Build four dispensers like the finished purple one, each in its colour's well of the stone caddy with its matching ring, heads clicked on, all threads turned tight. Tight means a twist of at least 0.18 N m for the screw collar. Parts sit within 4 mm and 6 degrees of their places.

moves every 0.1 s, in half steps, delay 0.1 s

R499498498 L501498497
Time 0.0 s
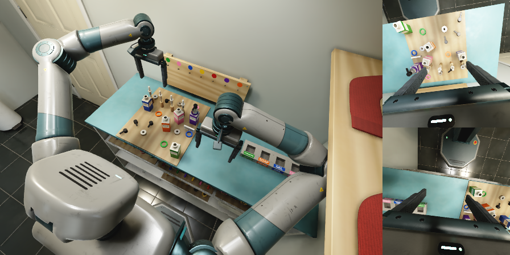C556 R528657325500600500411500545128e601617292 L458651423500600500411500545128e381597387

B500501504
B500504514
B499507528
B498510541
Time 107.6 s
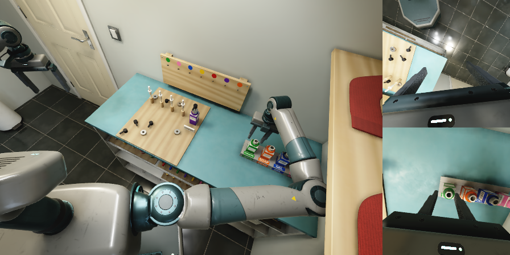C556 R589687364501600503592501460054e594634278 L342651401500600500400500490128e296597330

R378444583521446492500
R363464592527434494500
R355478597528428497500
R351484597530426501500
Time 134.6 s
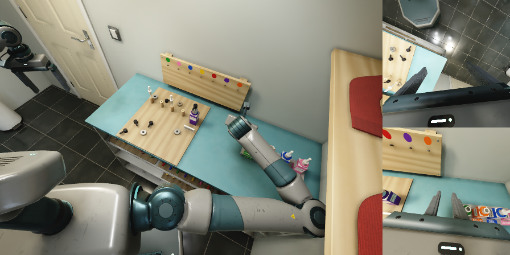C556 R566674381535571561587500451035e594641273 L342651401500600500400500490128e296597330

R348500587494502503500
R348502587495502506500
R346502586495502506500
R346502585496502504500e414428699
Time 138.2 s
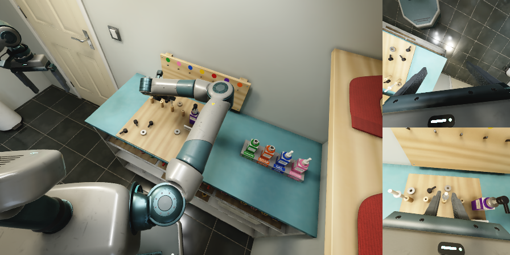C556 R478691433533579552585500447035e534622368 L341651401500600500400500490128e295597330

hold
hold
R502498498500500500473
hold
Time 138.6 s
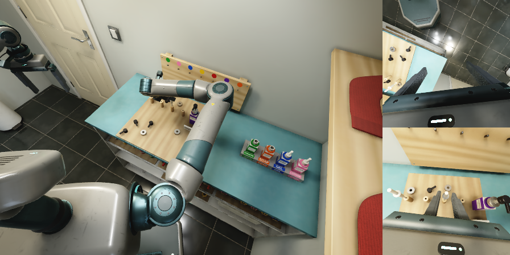C556 R478691433533579552585500447020e534622368 L341651401500600500400500490128e295597330

hold
hold
R500494496
R500472498500500500497e496484500
R500446498500500500497e494468497
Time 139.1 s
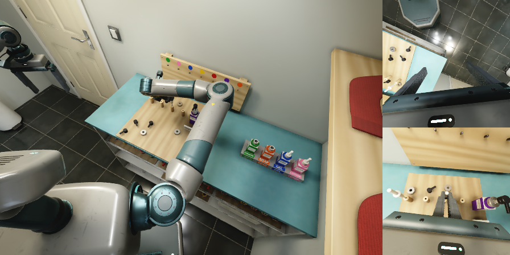C556 R478691433533579552585500447010e534622368 L341651401500600500400500490128e295597330

R500422498500500500497e497454494
R502404496500500500497
R507386495500500500497
R515370489500500500497
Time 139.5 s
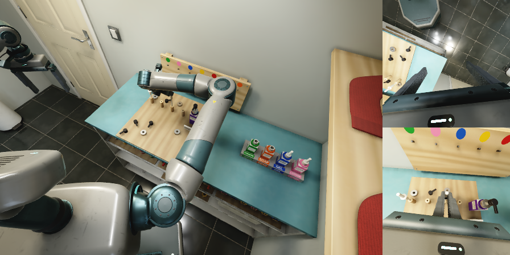C556 R478679433533579552585500447010e534615367 L341651401500600500400500490128e295597330

R536360475500502500497
R562360459e553436451
R592378442e580448433
R615402428e600466419
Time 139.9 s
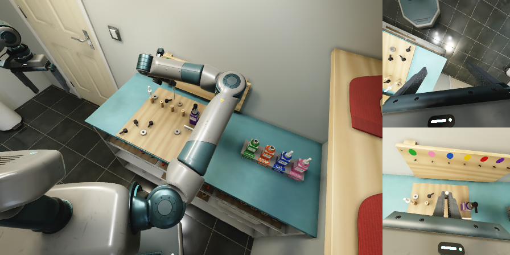C556 R484657429533579552584500447010e539605361 L341651401500600500400500490128e295597330

R634434416500504500500e613490410
R645460411500506500500e617506400
R649480407500510500500
R651496407500514498500
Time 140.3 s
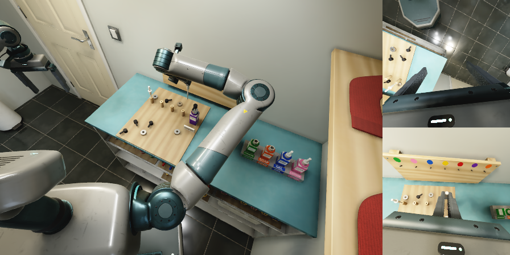C556 R508646415534579551583501445010e561602342 L341651401500600500400500490128e295597330

R651506405500516498500
R651510405498516498500
R651512405498516500500
R651512403498516500500
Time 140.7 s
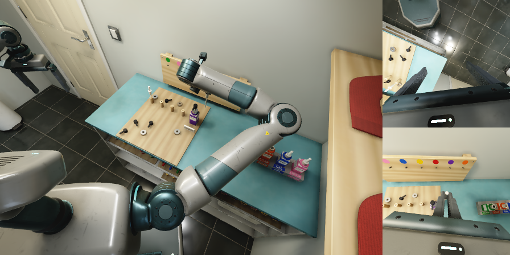C556 R530647402538579549579500439010e574608329 L341651401500600500400500490128e295597330

R651514403500516500500
R651514403500516500500
R649512403500516498500
R649512403498516498500
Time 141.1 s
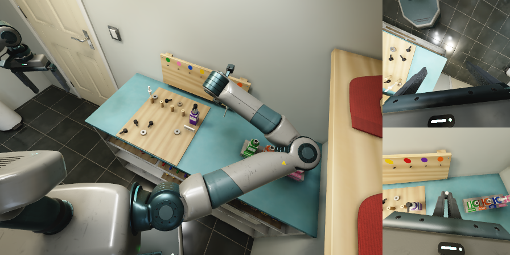C556 R554650387541579546574501432010e588621307 L342651401500600500400500490128e295597330

R649512403498516498500
R649512405500516500500e521584375 Le504500504
R649512403500516500500e511586380
R649512405500516498500e502582392
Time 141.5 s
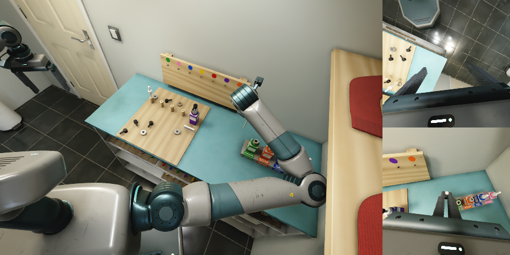C556 R582652370545579541567501426010e594638280 L342651401500600500400500490128e296597330

R643514406500514498500e495568395
R634514412500512498500e492538391
R615518422e490514393
R594520438e489504405
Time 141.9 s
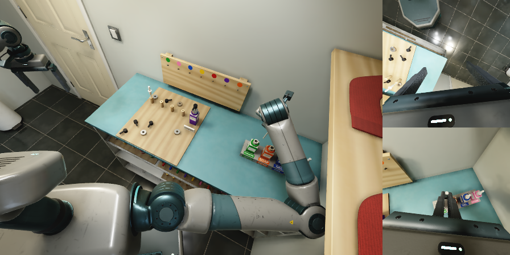C556 R602655358547579538562501422010e594646266 L342651401500600500400500490128e296597330

R562524457500502498500
R536524475
R515518487
hold
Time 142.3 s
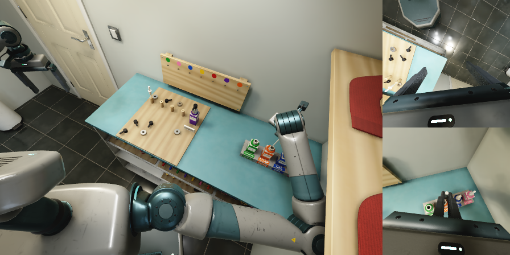C556 R612659351548579538561500421010e592647253 L342651401500600500401500490128e295596330

hold
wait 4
R496496498
R494496497
hold
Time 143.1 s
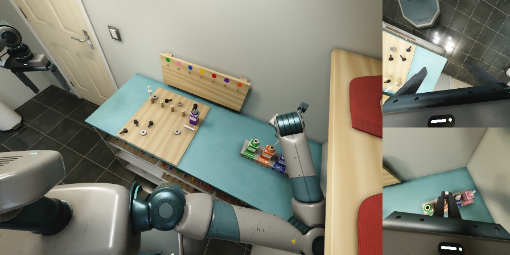C556 R613660351549579538561500421010e592648252 L342651401500600500400500490128e295596330

hold
hold
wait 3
R498518498
R498542498
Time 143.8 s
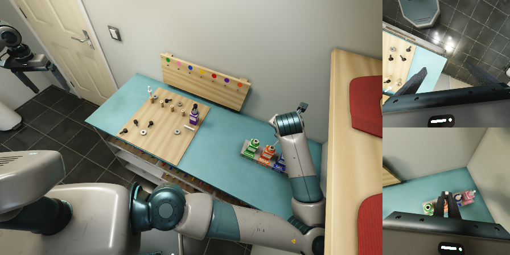C556 R612660351549579538561500421010e592647252 L342651401500600500400500490128e295596330

R498566498
R498578496e492516473
R498584498e492516475
R498586496e492516477
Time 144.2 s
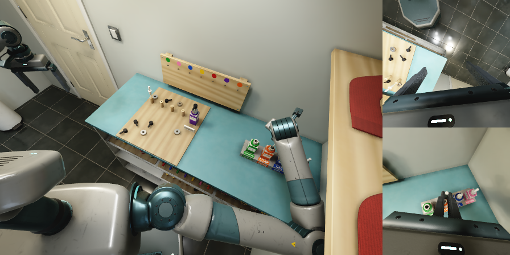C556 R612670351549579537561500421010e590650247 L342651401500600500400500490128e296597330

R496584498e492514477
R496580496e492512479
R496566496e493510485
R498550498
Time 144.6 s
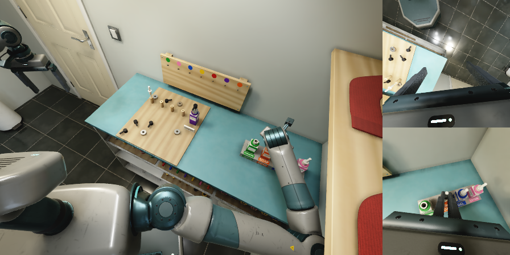C556 R612683351549579537561500421010e589651244 L342651401500600500400500490128e296597330

R498528498
hold
hold
hold
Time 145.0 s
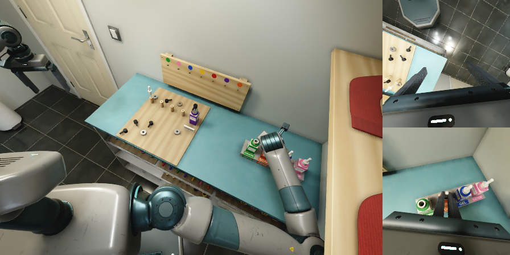C556 R612689351549579538561500421010e589652242 L342651401500600500400500490128e296597330

R498498498
hold
R498498498500500500524
hold
hold
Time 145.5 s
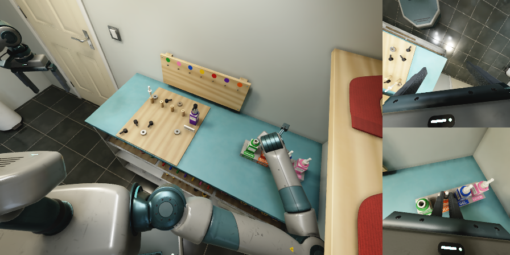C556 R612690351548579538561500421034e589652242 L342651401500600500400500490128e296597330

hold
R498492498
R498470498
R496442500
R485422507500496500500e510488527
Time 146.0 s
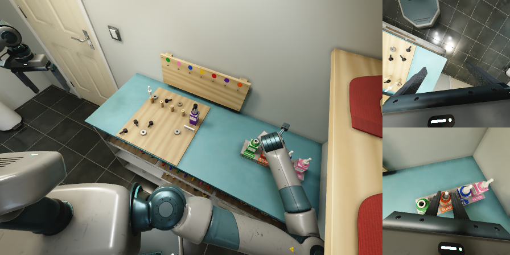C556 R612687351549579538561500421034e589652243 L342651401500600500400500490128e296597330

R468414517500492500500e513486537
R434428538500484498500e515482554
R400448561502478498500e518476568
R370470579502468498500e519472576
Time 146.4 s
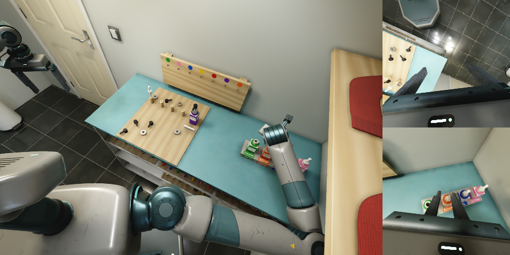C556 R606675355547579540566500425034e591649250 L342651401500600500400500490128e296597330

R356488587502460498500e517468582
R347496591502456498500e514464590
R345500592502452498500e512464593
R343500592502452500500
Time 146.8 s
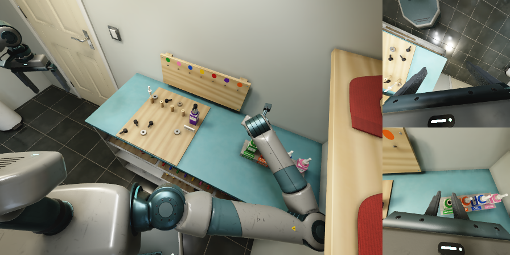C556 R587673367540578549578500437034e593645260 L342651401500600500400500490128e296597330

R341500592502452500500
R341500592504452500500
R341502590504450500500
R341502590504450500500
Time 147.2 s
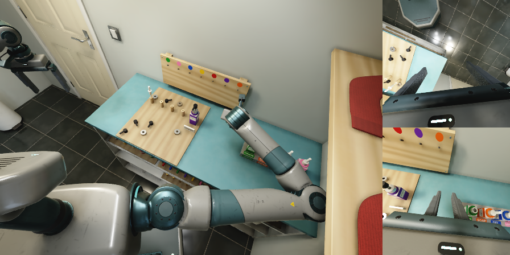C556 R562674383526577558592499460034e594638277 L342651401500600500400500490128e296597330

R341500588504450500500
R341500590504452500500e470456628
R339500588504452500500e464458629
R339500588504452500500e458456627
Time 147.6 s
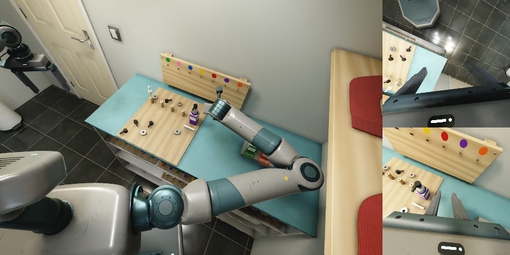C556 R533674400507576565599500489034e590630301 L342651401500600500400500490128e296597330

R341500588504452500500
R341498588504452502500
R342498586504452502500
R342498586504450502500
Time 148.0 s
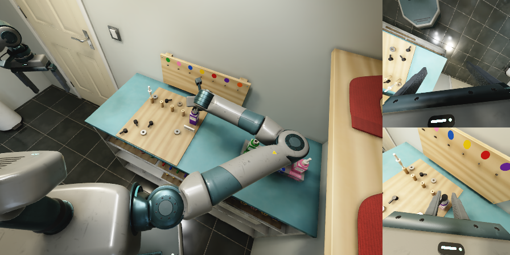C556 R511675412492575566599500512034e584625317 L341651401500600500400500490128e296597330

R342500586504450502500e423480618
R342500586504452502500e417484615
R342500586506452503500e410488612
R344500584506454503500e402488608
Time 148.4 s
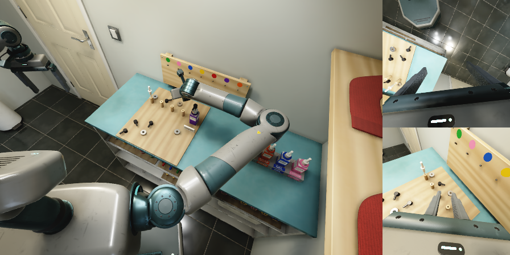C556 R486675427474574562592500539034e573622336 L342651401500600500400500490128e295597330

R346500585506456503500
R352498583504462502500
R360498578504470502500
R381506568502480502500
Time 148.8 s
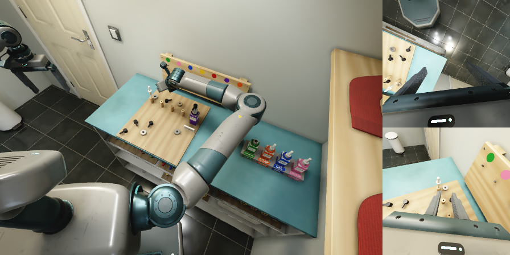C556 R461676440459573554580500560034e557620352 L341651401500600500400500490128e295597330

R405514554502488502500
R438520537
R466522521
R487516509502498500500
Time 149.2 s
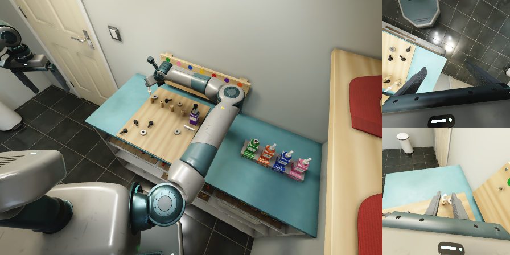C556 R443678450453573550574501567034e542622363 L341651401500600500400500490128e295597330

hold
hold
hold
hold
